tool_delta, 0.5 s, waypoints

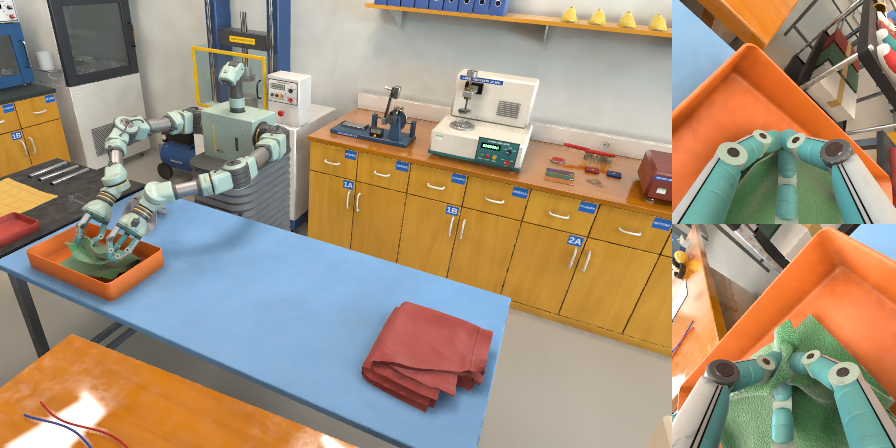R -809 859 1311, -30 57 -76, 1 80 60, 5, tips 0 -8 145, 7 8 146, -12 5 143. L -666 849 1218, -42 57 -71, -47 -80 -37, 0, tips 0 3 146, 3 -7 147, -13 -3 141. Base. Camera 940, 3 50 87, 100 -5 0

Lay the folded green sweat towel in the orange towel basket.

R498504516502501501530t500530478i465476464m532483473 L500488522499500499542t500469475i463526457m530513477 B500500500
